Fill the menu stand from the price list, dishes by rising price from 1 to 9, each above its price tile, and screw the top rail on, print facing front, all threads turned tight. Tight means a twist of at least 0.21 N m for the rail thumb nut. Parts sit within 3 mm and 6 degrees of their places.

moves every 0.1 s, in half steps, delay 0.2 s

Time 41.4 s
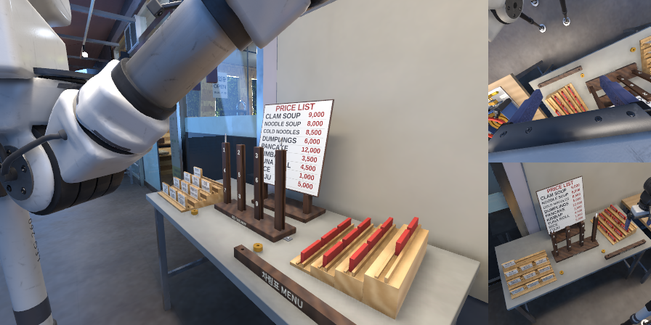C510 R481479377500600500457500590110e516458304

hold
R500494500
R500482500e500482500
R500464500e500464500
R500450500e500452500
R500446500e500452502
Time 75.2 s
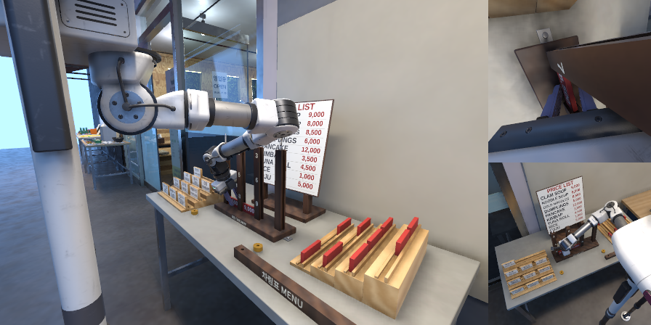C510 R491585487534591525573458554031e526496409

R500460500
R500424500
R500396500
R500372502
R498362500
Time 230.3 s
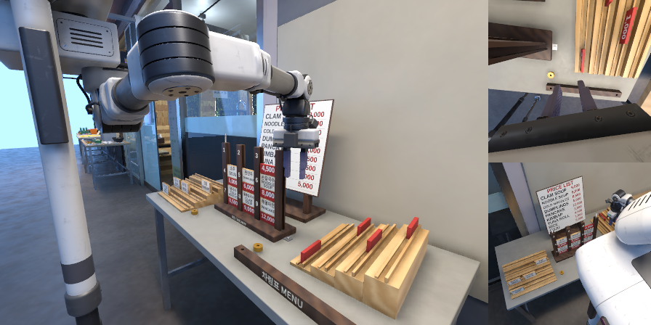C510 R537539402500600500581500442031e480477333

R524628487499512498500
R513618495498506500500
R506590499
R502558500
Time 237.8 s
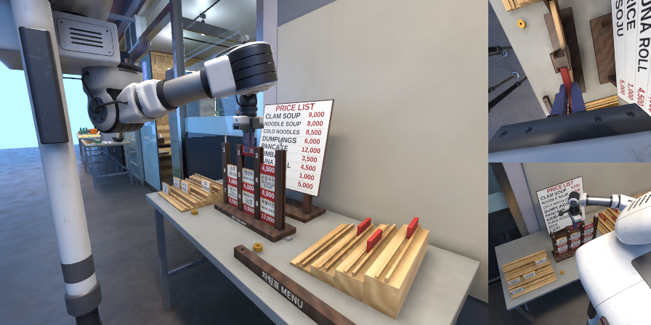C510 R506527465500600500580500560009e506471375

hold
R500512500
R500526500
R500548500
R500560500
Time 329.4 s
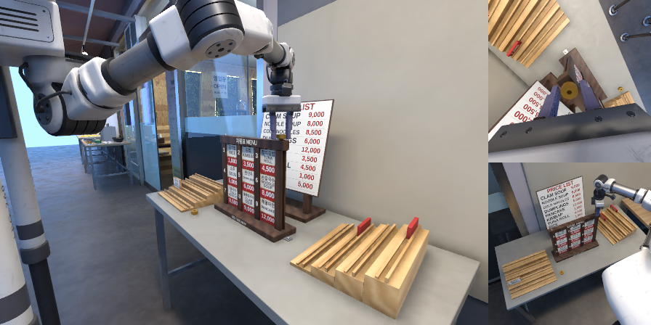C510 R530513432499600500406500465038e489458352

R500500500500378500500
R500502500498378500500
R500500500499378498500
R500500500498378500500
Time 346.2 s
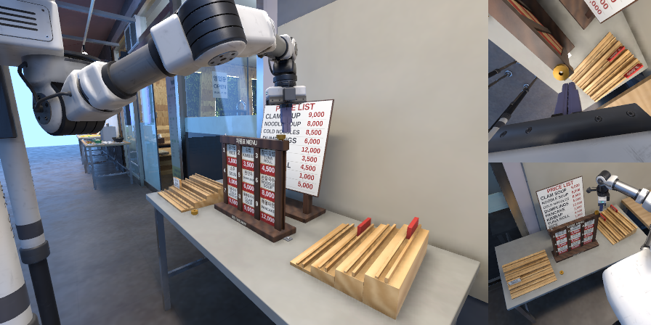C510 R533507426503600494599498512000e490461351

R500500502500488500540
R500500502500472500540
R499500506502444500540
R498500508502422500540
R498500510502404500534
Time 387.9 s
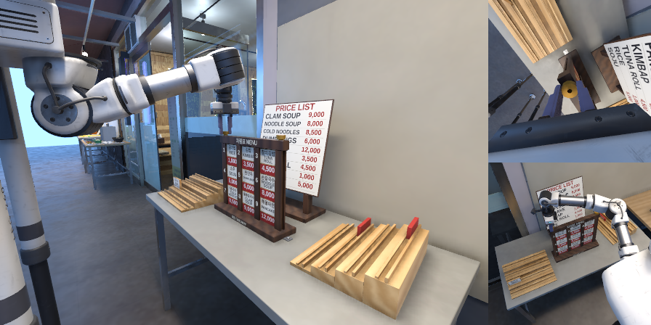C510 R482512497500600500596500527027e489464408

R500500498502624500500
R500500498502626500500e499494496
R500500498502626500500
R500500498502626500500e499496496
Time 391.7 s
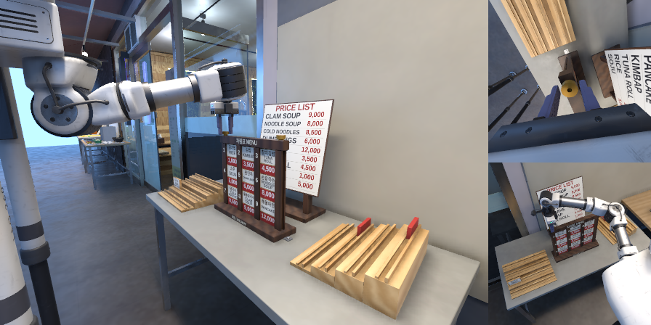C510 R482512497500600500580500560038e491472409

R500500502500376500500
R500500500500376498500
R500500500499376498500e497484497
R500500500499376498500
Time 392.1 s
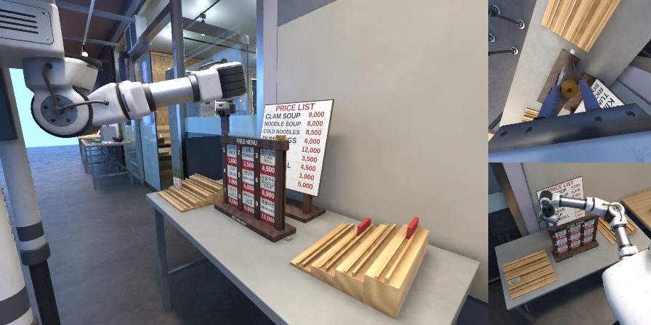C510 R482512497500600500518500598038e491471409

R500500500498402500500
R500502500500448500500
R500500500500484500500
hold
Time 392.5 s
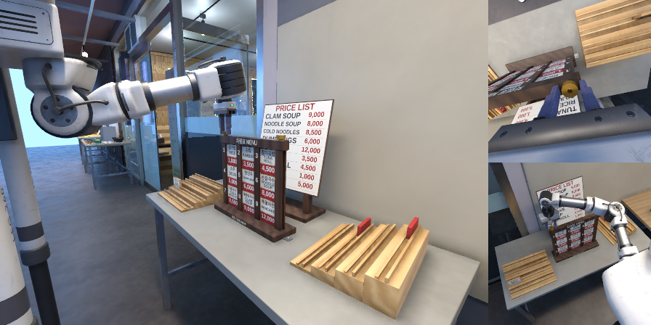C510 R482513497500600500438500578038e491470409

hold
hold
hold
R500500500500500500462
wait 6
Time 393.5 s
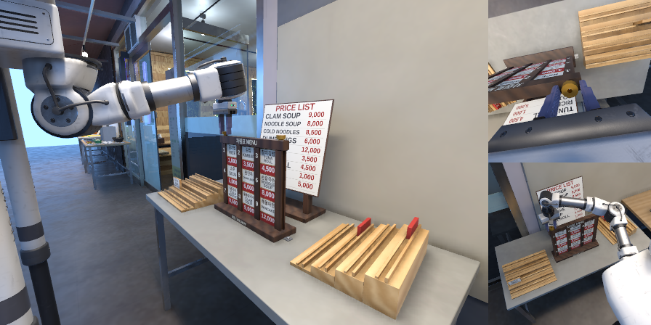C510 R482512497500600500436500577038e491471409

hold
hold
hold
R500500500500528500500
R500500500500574500500
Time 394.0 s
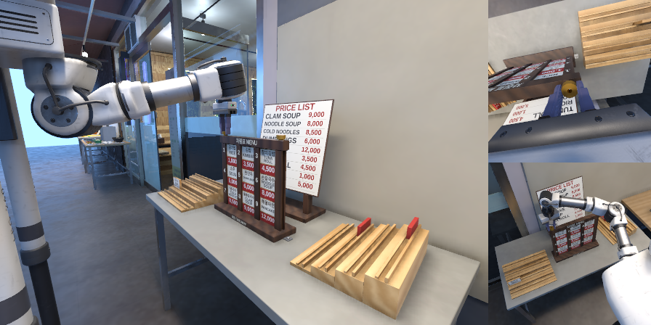C510 R482512497500600500436500577027e491471409

R500500498502612500500
R500500498501626502500
R500500498501628502500
R500500498501630502500
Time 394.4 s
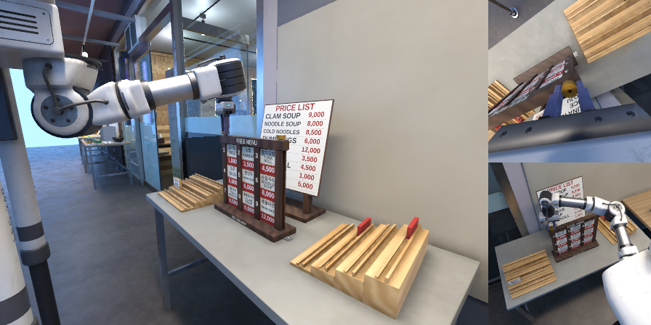C510 R482512497500600500463500593027e491469409

R500500498502630500500
R500500498502630500500
R500500498504628501500
R500500498504628501500
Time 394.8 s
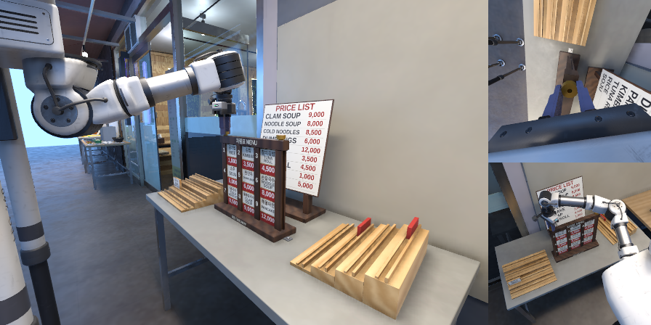C510 R482513497500600499558501581027e490465408

R500500498502628500500
R500500498502630500500
R500500498502630500500e499492496
R500500498502630500500
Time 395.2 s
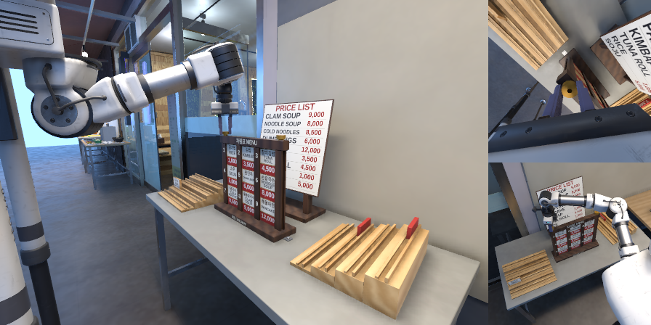C510 R482513497500600499599500517027e488461408

R500500498502628500500e499494496
R500500498502628500500e503504497
R500500498502630500500
R500500498502630500500e501498496
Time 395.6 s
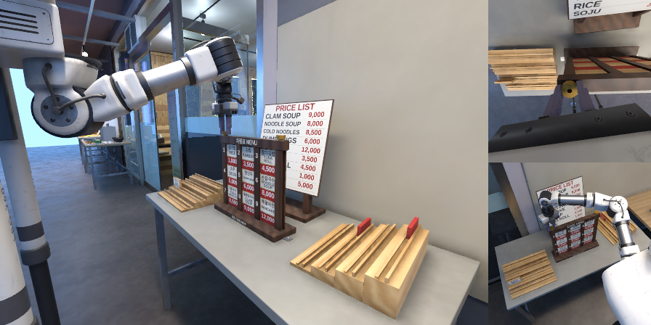C510 R482513497500600499567499426027e487458407

R500500500504630501500e503504495
R500500500504628501500
R500500500504628501500e497490493
R500500500504630501500
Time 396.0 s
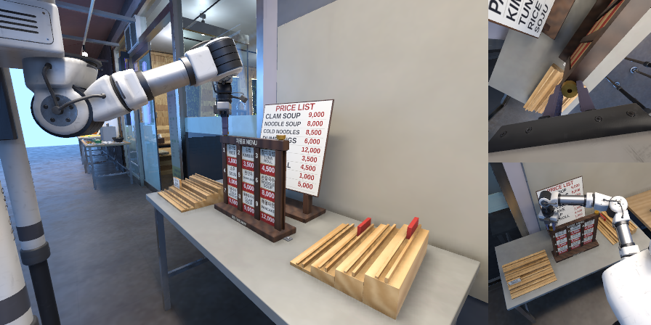C510 R482513497500600499484499401027e488459407

R500500500504604501500
R500500500502558500500
hold
hold
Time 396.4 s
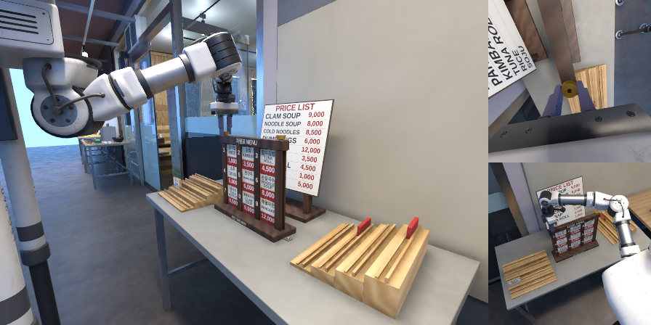C510 R482513497500600500417500444027e487456407

hold
R500500500500504500521
hold
hold
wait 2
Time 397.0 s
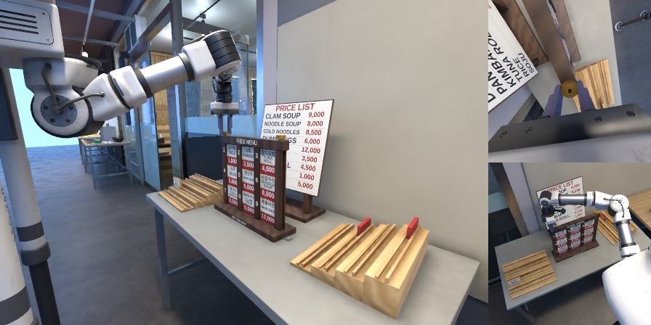C510 R482513497500600500413500450027e486455407

hold
hold
hold
hold
hold
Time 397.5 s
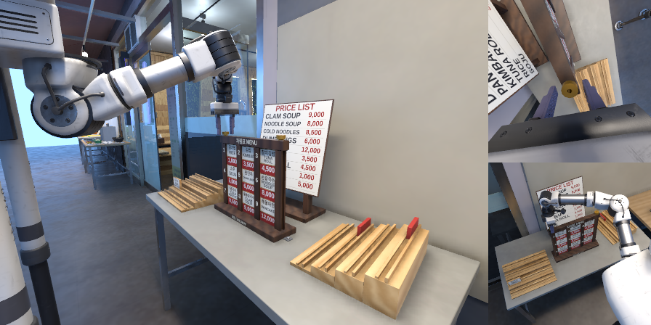C510 R482513497500600500413500452048e486455407

R500488500
R499472498
R488448491e501496494
R474432480e503496486
R447438461
R423452443
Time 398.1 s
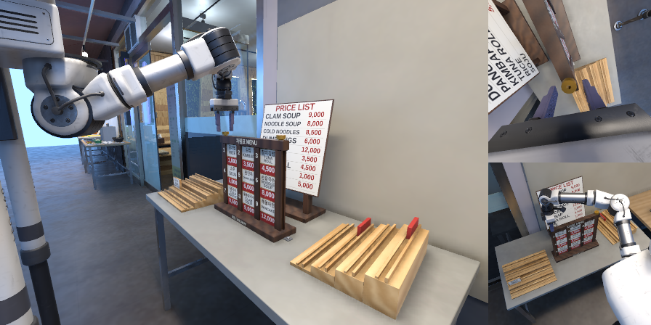C510 R481507496500600500413500452048e486454406

R416466437
R423474443
R444484460
R463490475
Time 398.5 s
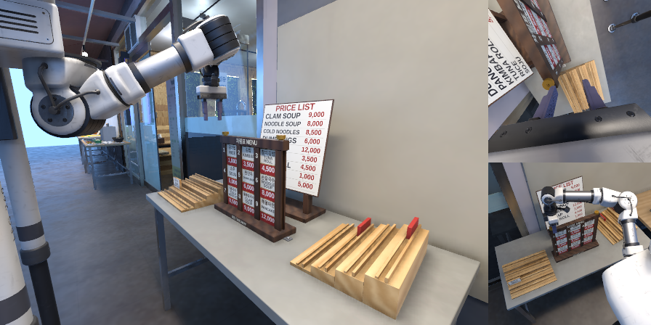C510 R468497486501600500413501452048e486449398

R482496488
hold
hold
hold
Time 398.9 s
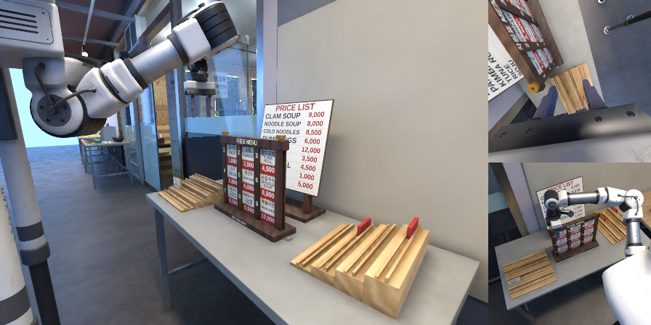C510 R460494480500600500413501452048e485445394

hold
hold
hold
hold
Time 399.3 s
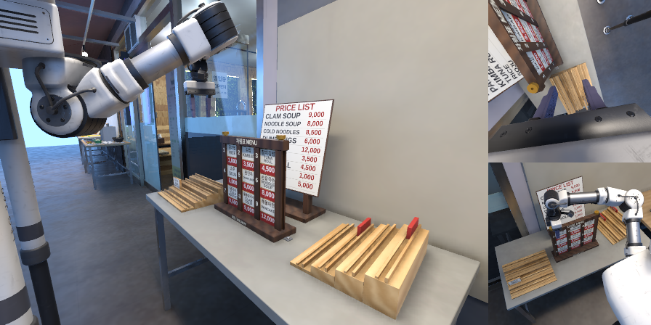C510 R460494480500600500412500452048e485445394

hold
hold
hold
hold
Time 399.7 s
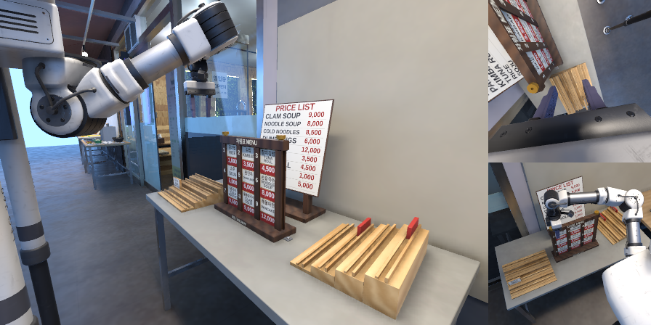C510 R460494480500600500413500452048e485445394

hold
hold
hold
hold
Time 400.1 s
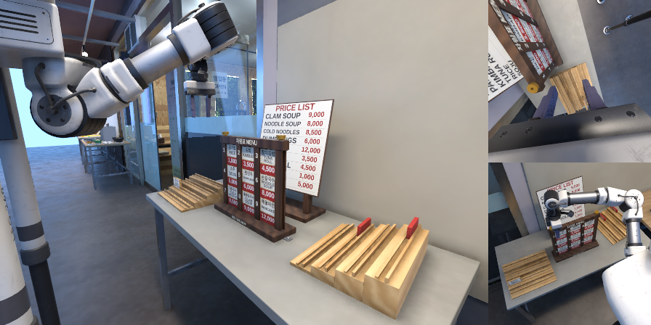C510 R460494480500600500412500452048e485445394

done
